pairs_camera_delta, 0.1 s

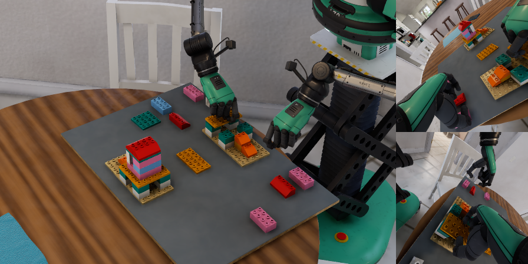R 72 -40 1824, -1 78 62, 58 51 -63, 20, tips 17 23 107, 17 70 108, 6 45 63, -11 43 56, -22 42 51. L 220 35 1681, -1 79 62, 81 -36 46, 23, tips 16 -20 106, 17 -73 107, 6 -43 74, -10 -40 66, -21 -39 60. Base. Camera 1162, 1 -79 -62

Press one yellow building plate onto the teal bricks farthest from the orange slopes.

R: position x=+1 y=+3 z=+1 grip=-15 thumb thumb_x=+0 thumb_y=+8 thumb_z=-2 index index_x=+1 index_y=-7 index_z=-3 middle middle_x=+0 middle_y=+0 middle_z=+0 ring ring_x=+0 ring_y=+0 ring_z=+0 little little_x=+1 little_y=+0 little_z=+0 | L: grip=+1 thumb thumb_x=+0 thumb_y=+0 thumb_z=+0 index index_x=+0 index_y=+1 index_z=+0 middle middle_x=+0 middle_y=+0 middle_z=+0 ring ring_x=+0 ring_y=+0 ring_z=+0 little little_x=+1 little_y=+0 little_z=+0 | base forward=+0 left=+0 turn_left=+0.0
